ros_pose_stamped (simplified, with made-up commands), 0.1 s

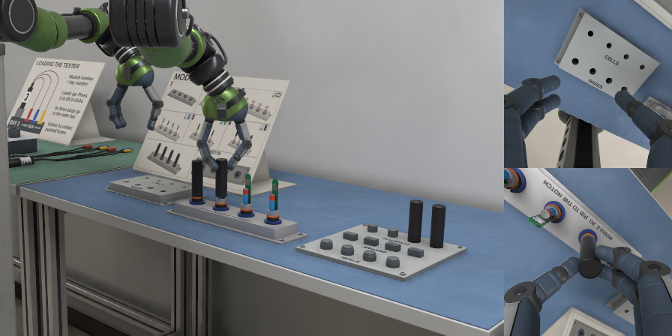R 456 -17 121, -2 3 -100, -71 70 3, 14, tips 0 -16 145, 12 16 146, -12 15 147. L 485 300 167, 1 1 -100, 43 -90 0, 60, tips 0 39 146, 12 -38 147, -12 -38 147. Base. Camera -533 -1002 388, 72 66 -20, 68 -73 2
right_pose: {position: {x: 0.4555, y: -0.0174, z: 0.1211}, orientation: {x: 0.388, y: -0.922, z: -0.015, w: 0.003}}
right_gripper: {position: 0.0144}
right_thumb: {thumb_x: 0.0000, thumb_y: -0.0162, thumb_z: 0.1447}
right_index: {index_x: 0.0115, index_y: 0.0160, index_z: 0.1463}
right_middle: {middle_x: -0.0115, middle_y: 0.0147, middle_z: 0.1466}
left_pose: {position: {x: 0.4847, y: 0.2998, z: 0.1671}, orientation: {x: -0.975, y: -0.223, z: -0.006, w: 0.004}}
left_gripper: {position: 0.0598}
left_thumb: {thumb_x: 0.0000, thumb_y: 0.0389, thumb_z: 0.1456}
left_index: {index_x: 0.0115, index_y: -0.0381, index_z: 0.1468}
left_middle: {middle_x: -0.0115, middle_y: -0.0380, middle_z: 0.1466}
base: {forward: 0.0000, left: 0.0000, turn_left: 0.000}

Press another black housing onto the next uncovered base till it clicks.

right_pose: {position: {x: 0.4555, y: -0.0177, z: 0.1185}, orientation: {x: 0.388, y: -0.922, z: -0.015, w: 0.003}}
right_gripper: {position: 0.0002}
right_thumb: {thumb_x: 0.0000, thumb_y: -0.0044, thumb_z: 0.1399}
right_index: {index_x: 0.0115, index_y: 0.0051, index_z: 0.1424}
right_middle: {middle_x: -0.0115, middle_y: 0.0043, middle_z: 0.1427}
left_gripper: {position: 0.0601}
left_thumb: {thumb_x: 0.0000, thumb_y: 0.0387, thumb_z: 0.1454}
left_index: {index_x: 0.0115, index_y: -0.0385, index_z: 0.1467}
left_middle: {middle_x: -0.0115, middle_y: -0.0373, middle_z: 0.1469}
base: {forward: 0.0001, left: 0.0001, turn_left: 0.000}
